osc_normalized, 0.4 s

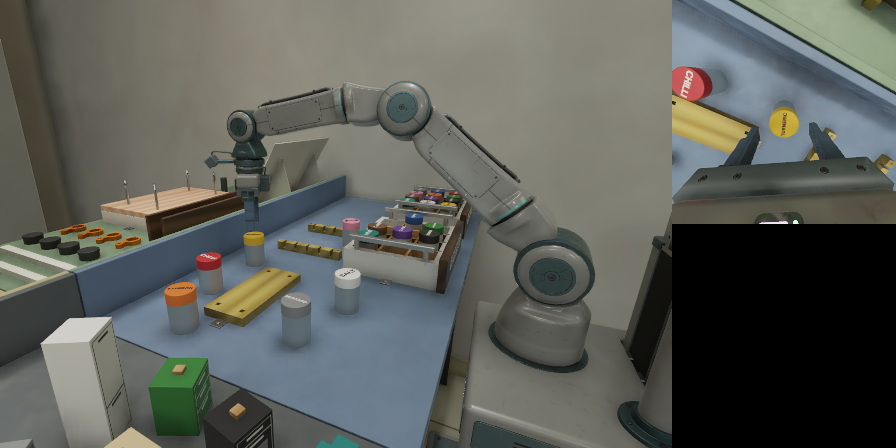R 695 10 111, 0 0 -100, 50 -87 0, 70. Base. Camera 181 673 363, 38 -87 -30, -91 -41 2

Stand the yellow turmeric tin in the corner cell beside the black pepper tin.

[0.001, 0.000, -0.230, 0.000, 0.000, 0.000, -0.28, 0.000, 0.000, 0.000]
